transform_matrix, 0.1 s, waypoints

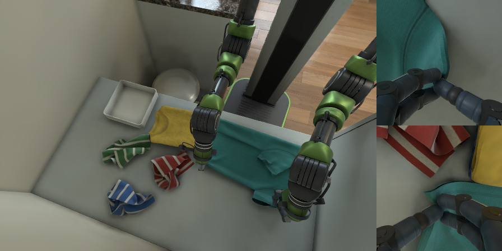R 670 -167 44, 3 0 -100, -94 -33 -3, 0, tips 0 -5 141, 12 7 144, -12 7 144. L 712 139 84, 4 -1 -100, 90 44 3, 0, tips 0 2 140, 12 -7 145, -12 -5 144. Base. Camera 829 -109 831, -32 -20 -93, -43 90 -5
right matrix: 0.327 -0.945 0.034 0.670 -0.945 -0.327 0.000 -0.167 0.011 -0.032 -0.999 0.044; gripper: 0.000; thumb: 0.000 -0.005 0.141; index: 0.012 0.007 0.144; middle: -0.012 0.007 0.144
left matrix: -0.438 0.898 0.036 0.712 0.899 0.439 -0.009 0.139 -0.024 0.028 -0.999 0.084; gripper: 0.000; thumb: 0.000 0.002 0.140; index: 0.012 -0.007 0.145; middle: -0.012 -0.005 0.144
base: 0.000 0.000 0.000

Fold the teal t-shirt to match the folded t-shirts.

right matrix: 0.293 -0.942 0.163 0.651 -0.956 -0.291 0.036 -0.168 0.014 -0.166 -0.986 0.048; thumb: 0.000 0.014 0.130; index: 0.012 -0.010 0.136; middle: -0.012 -0.009 0.136
left matrix: -0.318 0.933 0.170 0.649 0.947 0.320 0.016 0.132 -0.039 0.166 -0.985 0.107; thumb: 0.000 -0.014 0.131; index: 0.012 0.011 0.135; middle: -0.012 0.011 0.136
base: 0.000 0.001 0.000
